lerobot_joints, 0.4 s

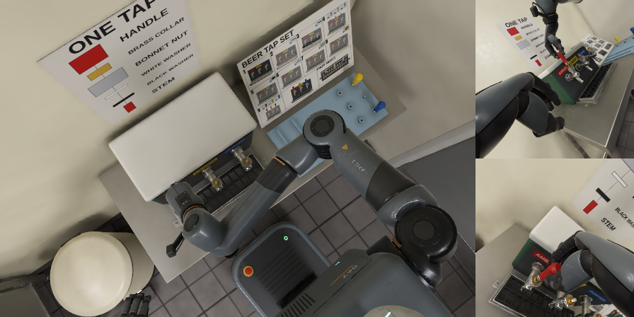R joints 64 22 -85 108 27 -93 106, 476 107 1065, 1 1 -100, 100 -9 1, 17, tips 17 28 124, 25 62 124, 6 62 124, -14 43 57. L joints -40 41 9 92 -49 58 69, 330 371 976, 37 -39 -84, -61 59 -54, 22, tips 17 -27 123, 25 -66 124, 6 -66 125, -14 -66 121. Torso joints 843. Base. Camera 316 44 2107, 15 -13 -98, -65 -76 0
{"right_j1.pos": 64.1, "right_j2.pos": 21.9, "right_j3.pos": -84.8, "right_j4.pos": 107.8, "right_j5.pos": 27.0, "right_j6.pos": -93.1, "right_j7.pos": 106.1, "right_grip.pos": 18, "right_thumb_x.pos": 16.5, "right_thumb_y.pos": 28.2, "right_thumb_z.pos": 123.7, "right_index_x.pos": 24.9, "right_index_y.pos": 62.2, "right_index_z.pos": 124.3, "right_middle_x.pos": 5.6, "right_middle_y.pos": 62.0, "right_middle_z.pos": 124.3, "right_ring_x.pos": -13.6, "right_ring_y.pos": 43.3, "right_ring_z.pos": 56.6, "left_j1.pos": -39.6, "left_j2.pos": 40.8, "left_j3.pos": 9.1, "left_j4.pos": 92.4, "left_j5.pos": -48.8, "left_j6.pos": 58.2, "left_j7.pos": 68.6, "left_grip.pos": 23, "left_thumb_x.pos": 16.5, "left_thumb_y.pos": -27.4, "left_thumb_z.pos": 123.2, "left_index_x.pos": 25.2, "left_index_y.pos": -66.0, "left_index_z.pos": 124.5, "left_middle_x.pos": 5.6, "left_middle_y.pos": -65.8, "left_middle_z.pos": 124.9, "left_ring_x.pos": -14.3, "left_ring_y.pos": -66.2, "left_ring_z.pos": 121.0, "t1.pos": 843.1, "forward.pos": 0.0, "left.pos": 0.0, "turn_left.pos": 0.0}

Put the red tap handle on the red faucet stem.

{"right_j1.pos": 64.2, "right_j2.pos": 19.0, "right_j3.pos": -84.6, "right_j4.pos": 105.0, "right_j5.pos": 28.6, "right_j6.pos": -97.4, "right_j7.pos": 111.0, "right_grip.pos": 2, "right_thumb_x.pos": 18.5, "right_thumb_y.pos": 37.2, "right_thumb_z.pos": 121.7, "right_index_x.pos": 24.9, "right_index_y.pos": 58.2, "right_index_z.pos": 123.3, "right_middle_x.pos": 5.6, "right_middle_y.pos": 58.0, "right_middle_z.pos": 122.3, "right_ring_x.pos": -13.5, "right_ring_y.pos": 43.3, "right_ring_z.pos": 56.6, "left_j1.pos": -39.6, "left_j2.pos": 40.8, "left_j3.pos": 9.2, "left_j4.pos": 92.4, "left_j5.pos": -48.7, "left_j6.pos": 58.3, "left_j7.pos": 68.6, "left_grip.pos": 23, "left_thumb_x.pos": 16.8, "left_thumb_y.pos": -26.8, "left_thumb_z.pos": 122.9, "left_index_x.pos": 24.8, "left_index_y.pos": -66.0, "left_index_z.pos": 124.4, "left_middle_x.pos": 5.6, "left_middle_y.pos": -65.6, "left_middle_z.pos": 124.7, "left_ring_x.pos": -14.0, "left_ring_y.pos": -65.9, "left_ring_z.pos": 121.0, "t1.pos": 842.3, "forward.pos": 0.0, "left.pos": 0.0, "turn_left.pos": 0.0}
